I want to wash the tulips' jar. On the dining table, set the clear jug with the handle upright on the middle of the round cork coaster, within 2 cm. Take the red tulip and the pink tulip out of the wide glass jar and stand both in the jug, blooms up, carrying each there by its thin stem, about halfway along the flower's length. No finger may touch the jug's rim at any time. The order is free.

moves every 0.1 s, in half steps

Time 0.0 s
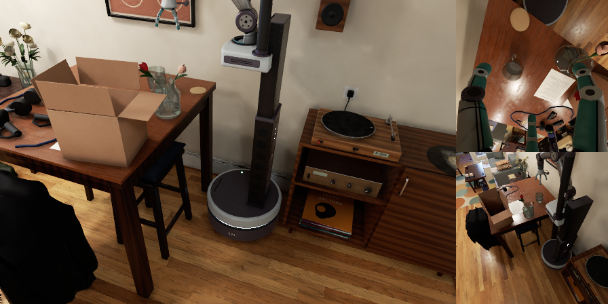C537 R433606662500600500467500406119t500431623i559534623m441534623e487532653

R503500501
R500508504500502504500
R499524507501504511500
R496548514503510521500
R492572518504514532500
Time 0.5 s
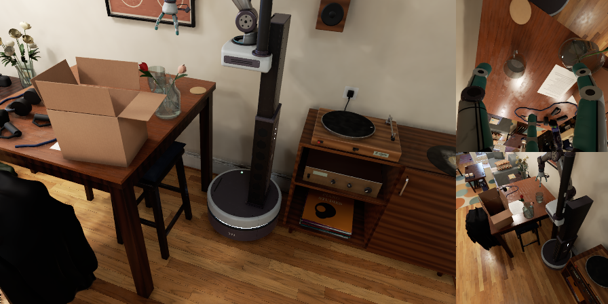C537 R432614664490599502462498408119t500431623i559534623m441534623e488531654

R489590522504518539500
R489602525504518544500
R490606526505518545500
R490606526503520546500
R488606527503520546500
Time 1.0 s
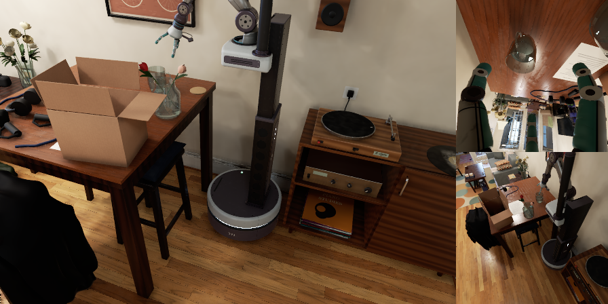C537 R427641669453588511450484415119t500431623i559534623m441534623e480537657

R489608529503518546500
R491610528502516549500
R490610526502516549500
R491606525501514547500
R493600525499514544500
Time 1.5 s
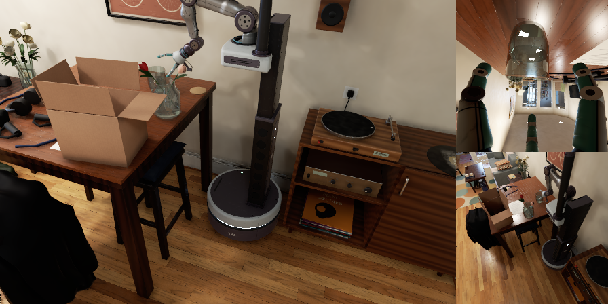C537 R423668676424561521449464422119t500431623i559534623m441534623e459572665

R497582520500510537500
R499558514501506527500
R500532509500504516500
R503512505499502507500
hold
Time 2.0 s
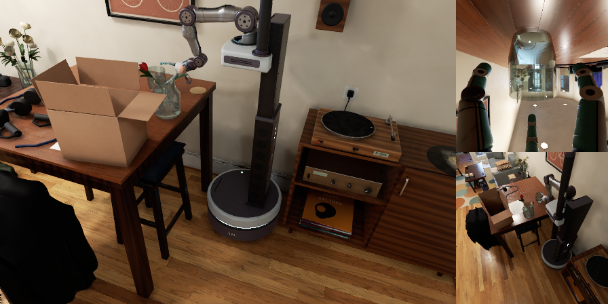C537 R421679678416548525453456424119t500431623i559534623m441534623e457596667

hold
hold
hold
hold
R504500503
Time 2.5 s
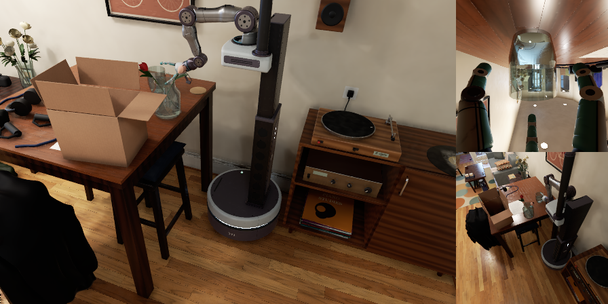C537 R422679678416548525452456424119t500431623i559534623m441534623e457596667

R505498504
hold
hold
R500500500
R488504495500498500500
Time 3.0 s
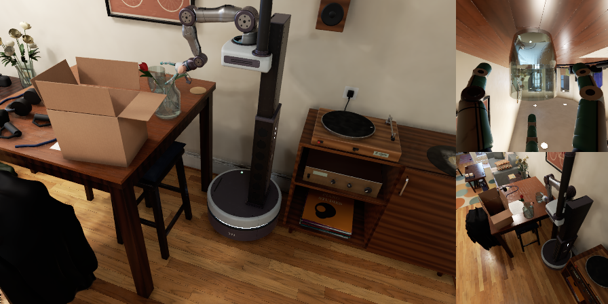C537 R421679678416548525453456424119t500431623i559534623m441534623e457596668

R477506488501494502500
R477506476501492502500
R486504467500490500500
R492500465498490501500
R497498465498492501500
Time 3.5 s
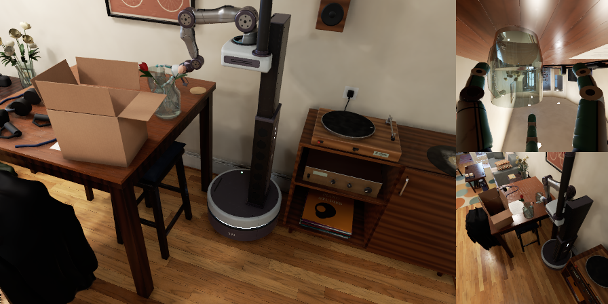C537 R416680671414547519459456420119t500429622i559534623m441534623e455597663

R498498464500490500500
R498500471500492500500t500503501
R499500494500498500500
R501500518498504501500t500503501
R504500539498510501500
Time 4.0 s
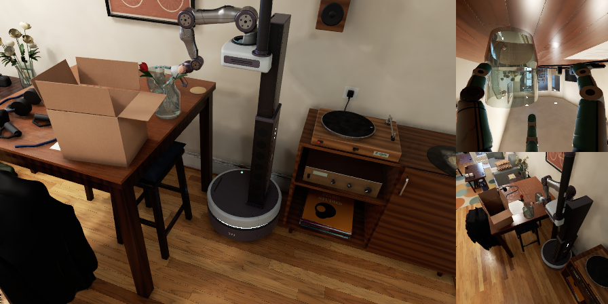C537 R416680669414547517460456420119t500432623i559534623m441534623e455597660

R506502552500512500500t500500501
R506500547500510500500t500499500
R506500536500508500500
R506500522
hold
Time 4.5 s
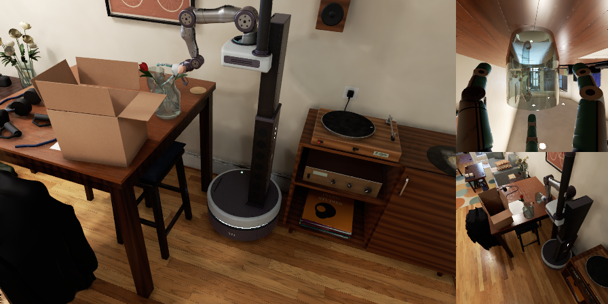C537 R417681678415547524454456423119t500431623i559534623m441534623e456597666

hold
hold
hold
hold
hold
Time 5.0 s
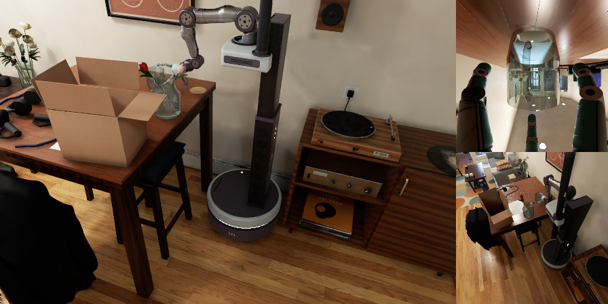C537 R417681678415547524454456423119t500431623i559534623m441534623e456597666

R502498503
hold
hold
hold
Rt500498499i502501499m498501499
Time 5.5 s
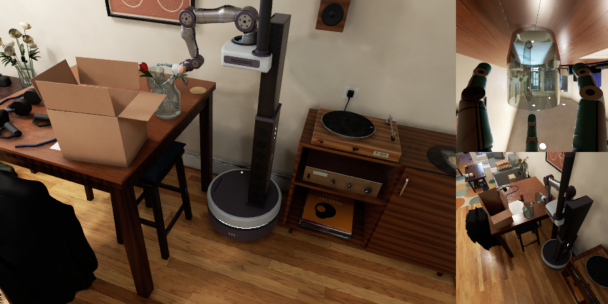C537 R417681678415547524454456423119t500431623i559534623m441534623e456597666

Rt500489495i510506495m490506495
Rt500477486i520512486m480512486
Rt500472479i524514479m476514479
Rt500478481i520511480m480511480
hold
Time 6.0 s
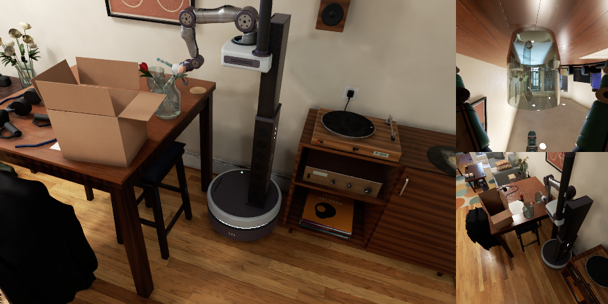C537 R417681678415547524454456423119t500401602i585549603m415549603e456597666

hold
hold
hold
R489498504t500507506i489494510m511494510
R471498509t500512510
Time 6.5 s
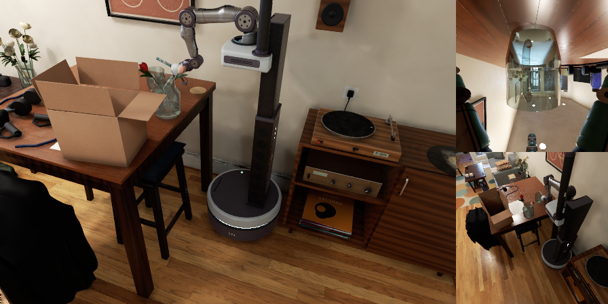C537 R415681678415547524454456423119t500405606i582547607m418547607e456597666

R457500513t500510507i489493510m511493510
R452500513499500503500t500501498
R456498511i496497503m504497503
R464498509t500497495
R481498506t500505503
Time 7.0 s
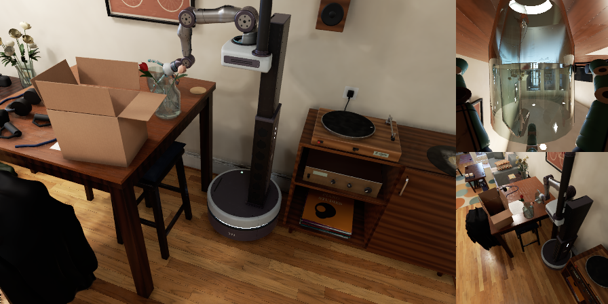C537 R403681681415546524455455423119t500411610i572542614m428542614e456597666

Rt500505503i490494506m510494506
Rt500505504i499500501m501500501
Rt500507504i491495505m509495505
Rt500504503i499499502m501499502
Rt500511507i492495506m508495506
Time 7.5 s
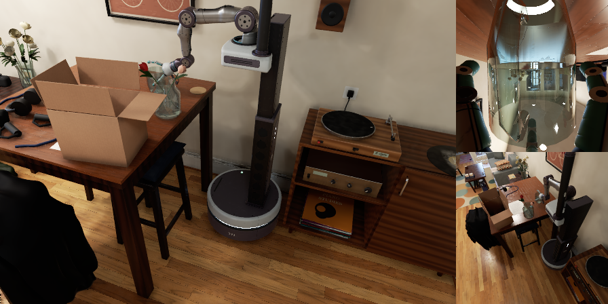C537 R403681681415546524455455423119t500420616i566538619m434538619e456597666

Rt500510507i493496505m507496505
Rt500510506i490494504m510494504
Rt500509503i496498502m504498502
Rt500507501i496498501m504498501
Rt500509502i480489505m519489505
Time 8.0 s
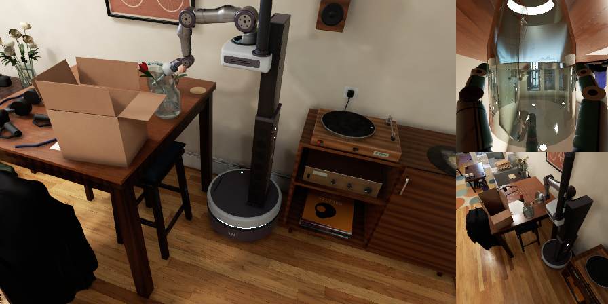C537 R403681681415546524454455423119t500433623i558534623m443533623e456597666

Rt500523504i460477502m539478502
Rt500533503i448470496m548472494
Rt500534503i451472495m537479491
R502498503500500500500t500536503i451472494m521488493
Rt500536503m505497500
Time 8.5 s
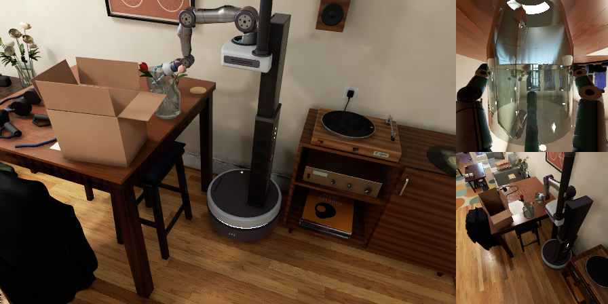C537 R403681681415547524454456423077t500433623i554531624m494504620e456597666

Rm499501503
Ri450471494
Rm499500500
hold
R501496502i450471494m501499499
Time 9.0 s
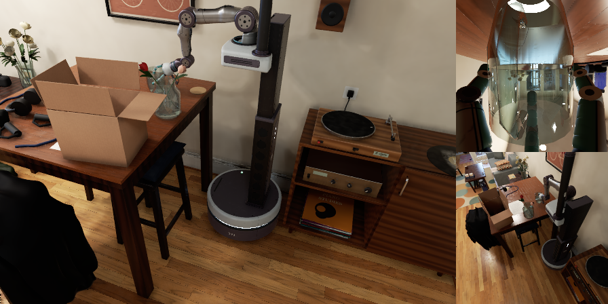C537 R403681681415546524454456423079t500434623i554531624m492505622e456597666

R501488502e500488500
R503472501e500474500
R503454501e500456500
R504442500e500446500
R505436502e500438500
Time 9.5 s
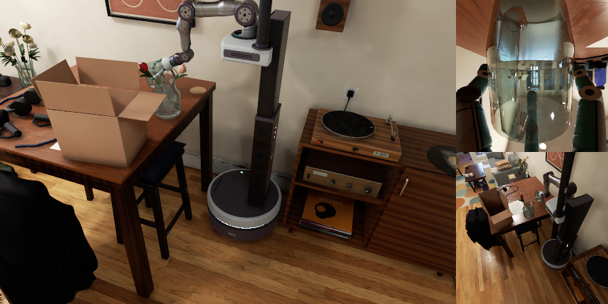C537 R403671681415547524454456423078t500434623i554531624m493504622e456589666

R505442502t500536503i451470494e500444500
R504450503i451470494e500452500
R504460503i451470494e500462500
R504474503i451470495e502476499
Ri451470495e502492499
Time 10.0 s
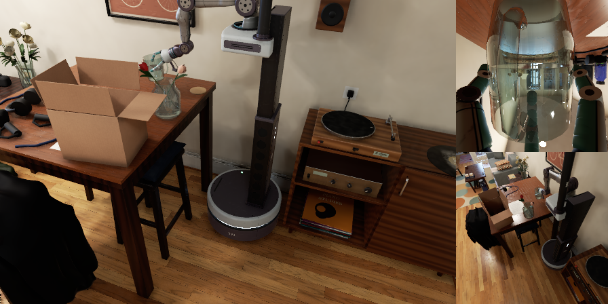C537 R403662681415547524454456423078t500434623i555532624m493504622e456578666

Ri451470495
R504494500i451470494
Ri451470494
Ri451470494
R511496503i451470494
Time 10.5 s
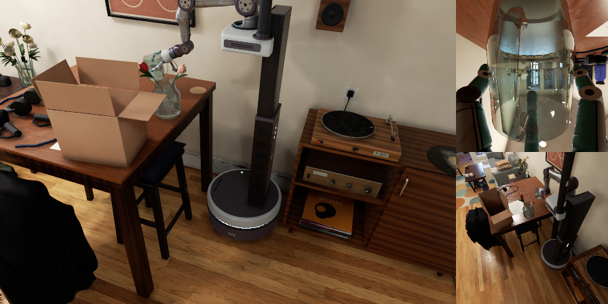C537 R403662681415547524454456423078t500434623i555532624m493504622e456578666

R525500504500502500500i452470494
R547504506500504500500t500536503i452470495
R568508508500506500500i452470495
R584512510500508500500i452470495
R594516512500508500500i452470495
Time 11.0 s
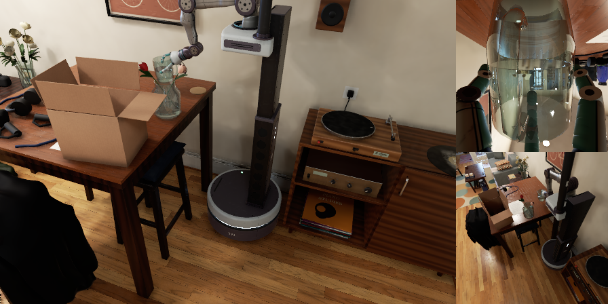C537 R418665682416547527451456425078t500434623i555532624m493504622e457581669

R596518512500510500500t500537503i452470495
R598518511500510500500i452470495
R598518511500512500500i452470495
R598516511500514500500i452470495
R596516512500514500500i452470495
